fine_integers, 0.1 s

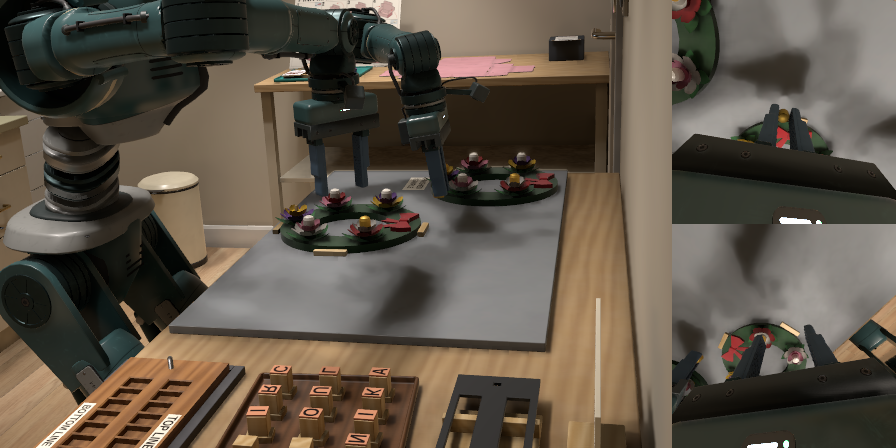R 383 -77 130, 1 1 -100, -70 -71 -1, 55. L 498 92 78, 15 0 -99, 0 -100 0, 16. Base. Camera 702 -1291 453, -25 92 -29, 97 24 -7
38307,-7652,12968,-28992,11900,-58,5506,49808,9203,7844,31318,45,2315,1570,0,0,0

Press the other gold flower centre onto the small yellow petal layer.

37536,-11451,15968,-29075,11930,-22,9056,44505,8654,7936,31326,57,2178,0,-12,-3,0
